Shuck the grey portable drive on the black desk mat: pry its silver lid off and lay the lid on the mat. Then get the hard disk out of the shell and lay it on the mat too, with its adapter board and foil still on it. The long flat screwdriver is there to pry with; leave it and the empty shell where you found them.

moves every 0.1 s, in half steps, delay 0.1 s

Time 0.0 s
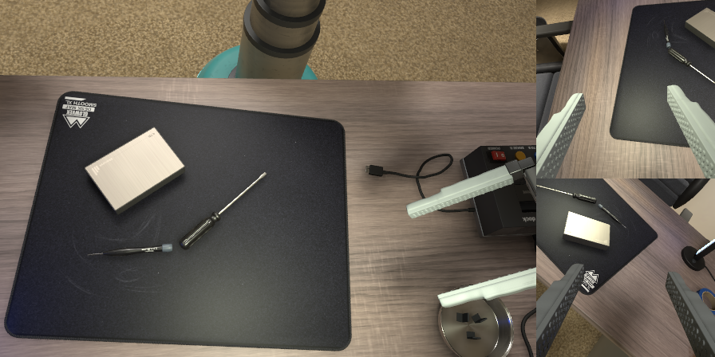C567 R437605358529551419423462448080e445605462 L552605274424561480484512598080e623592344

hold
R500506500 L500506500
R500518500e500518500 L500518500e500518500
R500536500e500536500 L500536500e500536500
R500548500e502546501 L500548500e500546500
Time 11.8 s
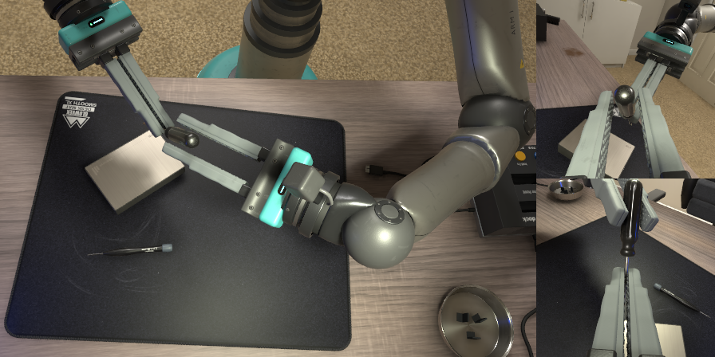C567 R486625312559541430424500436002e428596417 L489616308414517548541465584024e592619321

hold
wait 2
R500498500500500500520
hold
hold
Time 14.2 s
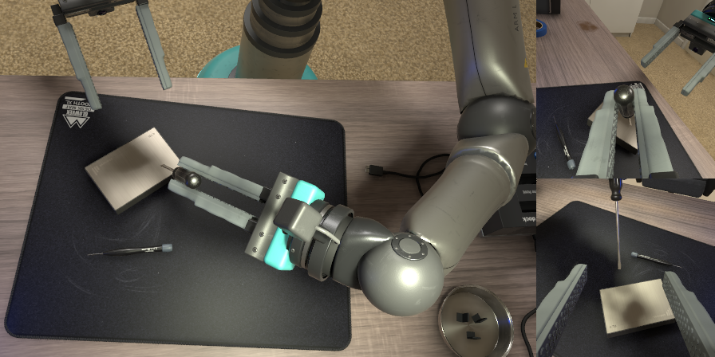C567 R476624322533548419407505465074e424589430 L492614294420537548536465586014e585610313

R495530484514554498500 L509494453492502480500
R496530482514560498500 L507496465494500486500
R497532485514562498500e538542409 L504496479496500491500
R498534487516562499500e543526400
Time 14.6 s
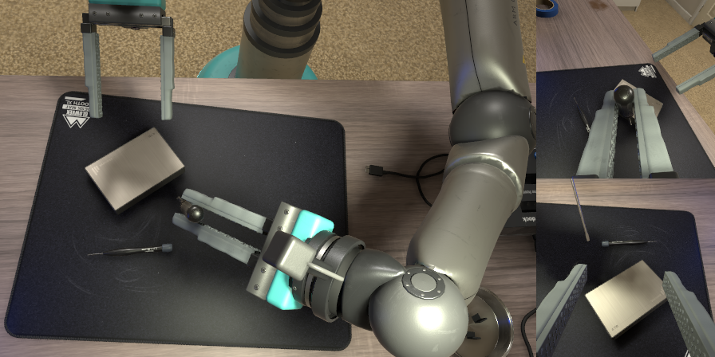C567 R476631318501557418400508505074e429602419 L493613285427549547533465588014e577603309

R498536490516562499500
R500536491518562500500e562516397
R502536492519562499500e562488397
R504534493518560500506e562466402 L500500500
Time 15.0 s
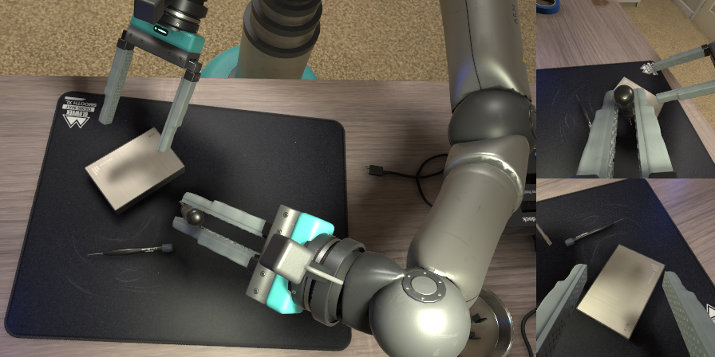C567 R475637316471565430410507544074e440607398 L493613285427550547532465588014e576602308

R502532496515552501500e554462422
R499530497512540499500e545470444
R492534494507524499500e525480470
R489536490e509484487
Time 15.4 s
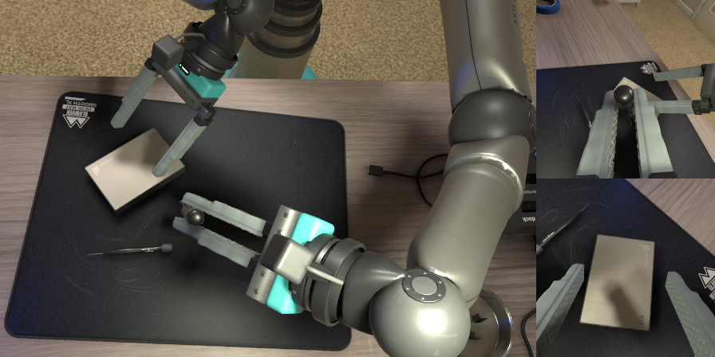C567 R475645314447572454435500576080e451601381 L493613285427550547533465588014e577602308

R493524492e503490495
hold
R500502500
hold
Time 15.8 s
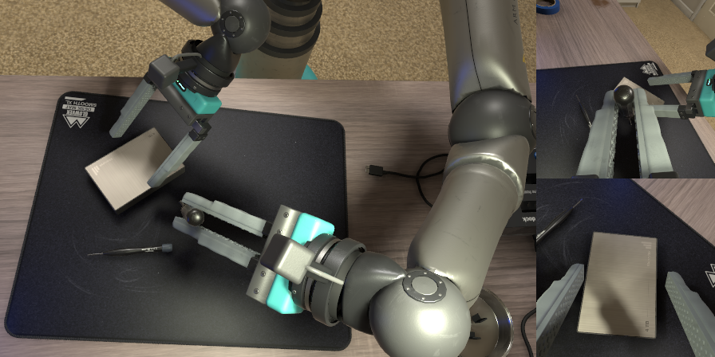C567 R474649313446572456436500577080e453598379 L493613285427550547533465588014e577602308

hold
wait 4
R503502499
R505504498498502499500
R509506496e509494491
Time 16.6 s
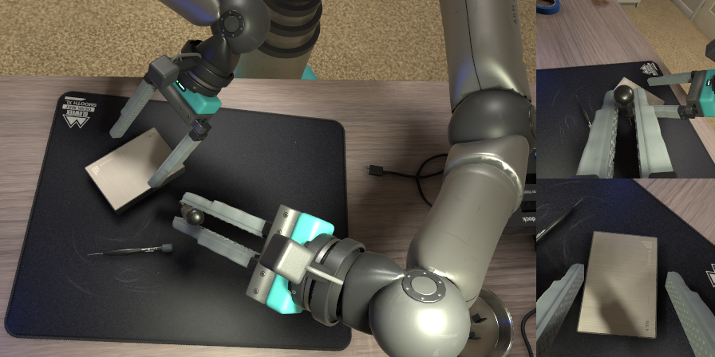C567 R474650313447572456436500577080e452599380 L493613285427550547533465588014e577602308

R506506497e507488490
R504508497e504488493
R500510500e503490495 L497500501
R500510500e502490496
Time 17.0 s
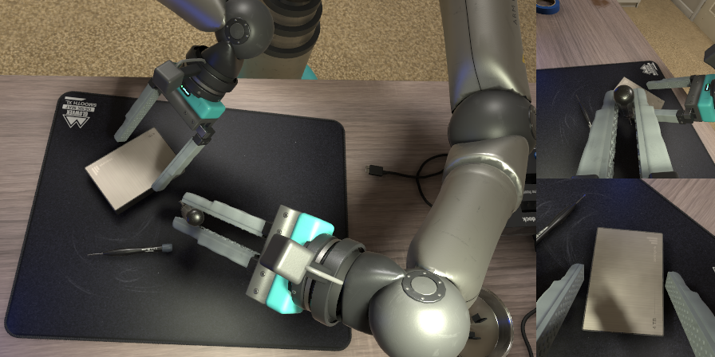C567 R475651312446572456437501577080e454597378 L493613285427550547533465588014e576602308

R500510500e502490496 L500500500
R500510500e503490495
R500500500e500500500 L500500500
hold
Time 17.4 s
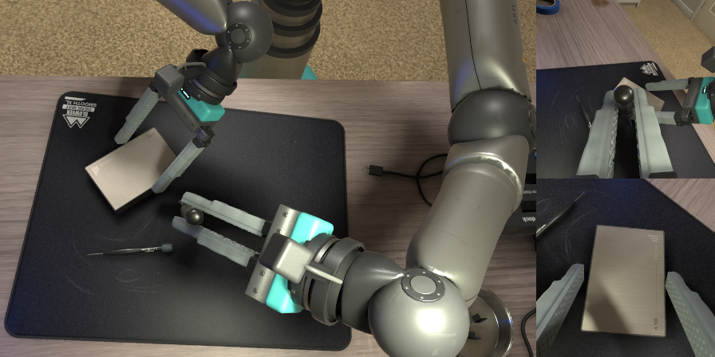C567 R475653312446572456437500577080e454595377 L493613285427550547533465588014e576602308

hold
hold
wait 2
R500498500
R500494500e499488497
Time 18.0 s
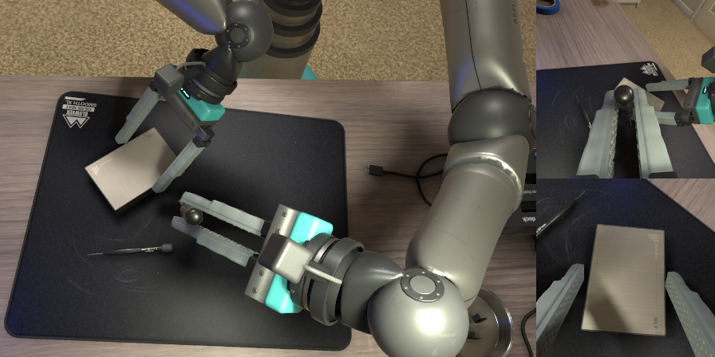C567 R475652312447572456437501577080e454595377 L493613285427550547533465588014e576602308

Re499486497
hold
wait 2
R500498500
R499492502501500503500
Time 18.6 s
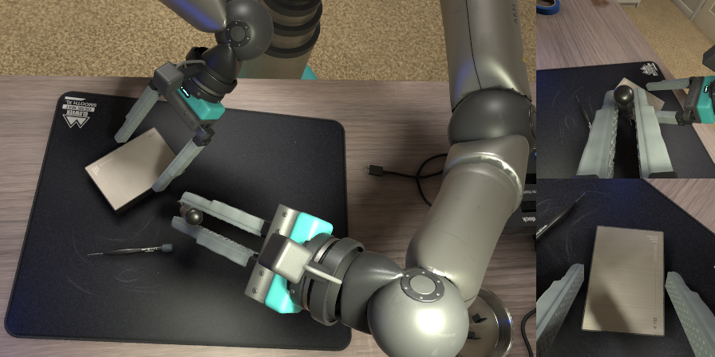C567 R475652312447572456437501577080e454594377 L493613285427550547533465588014e576602308

R497490501
R500498500
R500506500
R500512500
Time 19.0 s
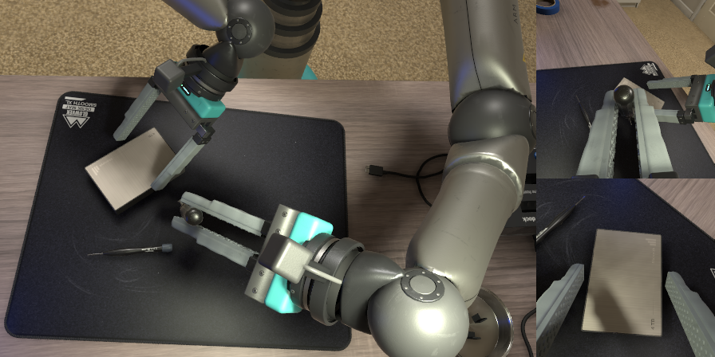C567 R475650313446572456437500577080e454593377 L493613285427550547533465588014e576602308

R500512500
R500510500
R500510500
R500510500
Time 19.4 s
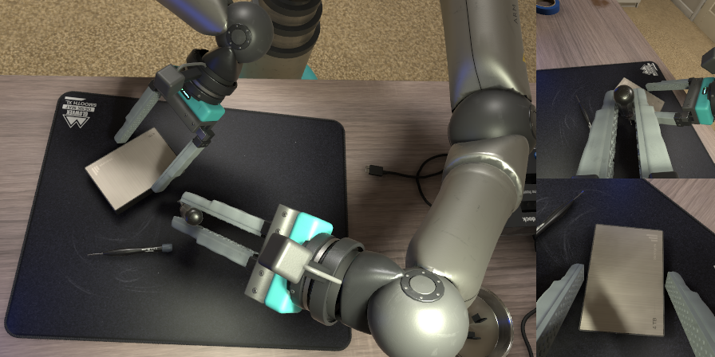C567 R475653313446572456437500577080e454594377 L493613285427550547533465588014e576602308

R500510500
R500512500
R500510500
R500506500
